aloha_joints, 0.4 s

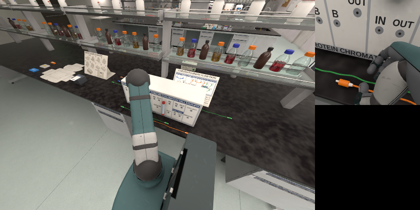R joints 57 42 132 -45 51, 366 -399 848, 60 -6 -80, -9 -100 0, 12, tips 17 28 107, 18 66 107, 6 43 74. Torso joints 642. Base. Head -66 46. Camera -28 99 1595, 29 -64 -72, -91 -41 0
[0.987, 0.730, 2.310, -0.780, 0.896, 0.12, 0.017, 0.028, 0.107, 0.018, 0.066, 0.107, 0.006, 0.043, 0.074, 0.642, 0.000, 0.000, 0.000, -1.149, 0.798]

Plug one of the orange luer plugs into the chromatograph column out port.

[0.936, 0.839, 2.193, -0.772, 0.898, 0.12, 0.018, 0.028, 0.107, 0.017, 0.066, 0.108, 0.006, 0.044, 0.074, 0.642, 0.000, 0.000, 0.000, -1.147, 0.798]
